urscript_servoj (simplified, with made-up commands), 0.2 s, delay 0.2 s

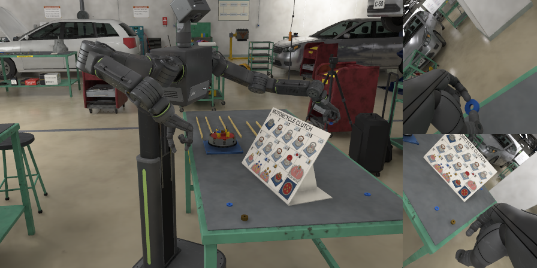R joints 53 116 -70 99 142 -63 -80, 304 -521 1138, 0 0 -100, 64 77 0, 15, tips 13 20 104, 13 58 105, 5 36 62, -8 34 55, -18 33 50. L joints 53 43 -47 65 31 -69 54, 651 414 1004, 0 0 -100, -80 -60 0, 9, tips 14 -24 91, 15 -53 91, 5 -38 53, -8 -35 48, -18 -35 43. Torso joints 851. Base. Camera 771 -1391 1504, -40 86 -31, 91 42 0
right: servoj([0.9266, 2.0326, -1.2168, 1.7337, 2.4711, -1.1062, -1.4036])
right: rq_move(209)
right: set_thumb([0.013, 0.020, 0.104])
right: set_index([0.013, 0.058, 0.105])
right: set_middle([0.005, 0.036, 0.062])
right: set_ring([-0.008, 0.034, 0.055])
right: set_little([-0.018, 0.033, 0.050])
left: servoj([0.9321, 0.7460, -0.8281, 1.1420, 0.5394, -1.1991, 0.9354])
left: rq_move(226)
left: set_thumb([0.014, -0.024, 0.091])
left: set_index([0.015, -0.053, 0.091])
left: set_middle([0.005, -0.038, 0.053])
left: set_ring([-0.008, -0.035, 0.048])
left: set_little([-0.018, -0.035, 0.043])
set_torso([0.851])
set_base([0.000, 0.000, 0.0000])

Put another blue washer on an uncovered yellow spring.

right: servoj([0.9252, 2.0284, -1.2151, 1.7297, 2.4700, -1.1072, -1.4027])
right: rq_move(208)
left: servoj([0.9341, 0.7427, -0.8291, 1.1365, 0.5385, -1.1978, 0.9342])
left: rq_move(255)
left: set_thumb([0.014, -0.030, 0.088])
left: set_index([0.016, -0.048, 0.088])
left: set_ring([-0.008, -0.035, 0.047])
left: set_little([-0.018, -0.034, 0.044])
set_base([0.011, -0.032, 0.1306])
